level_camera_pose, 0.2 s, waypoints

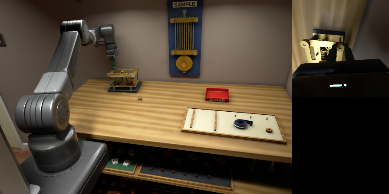R -242 468 1311, 0 100 0, 2 0 100, 22. Base. Camera 592, -4 47 88, 100 8 0
R439617578500600500502500600022 B500500500

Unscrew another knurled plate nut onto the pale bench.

R439617578500600500483500598000
